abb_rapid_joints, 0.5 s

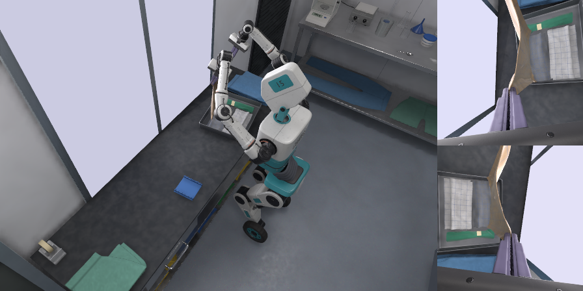R joints 124 23 -79 43 100 -109 -68, 583 -210 436, 29 21 -93, 95 6 31, 2. L joints 121 4 -68 54 88 -109 -25, 542 22 425, 37 -10 -93, -91 -24 -33, 2. Torso joints 252. Base. Camera -290 1231 1639, 33 -53 -78, -81 -58 6
T_ROB_R: MoveAbsJ [124.2,22.8,-78.8,42.6,99.6,-108.6,-68.1], vmax, fine, tool0;
T_ROB_R: g_MoveTo 1.9;
T_ROB_L: MoveAbsJ [121.0,4.5,-68.1,53.8,88.3,-109.1,-24.6], vmax, fine, tool0;
T_ROB_L: g_MoveTo 1.9;
Set_torso [252.3];
Set_base [0.0,0.0,0.0];

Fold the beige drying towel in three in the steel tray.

T_ROB_R: MoveAbsJ [123.8,23.4,-79.2,42.8,98.4,-107.8,-74.6], vmax, fine, tool0;
T_ROB_R: g_MoveTo 1.4;
T_ROB_L: MoveAbsJ [123.8,1.5,-72.2,49.0,90.2,-109.1,-26.0], vmax, fine, tool0;
T_ROB_L: g_MoveTo 0.0;
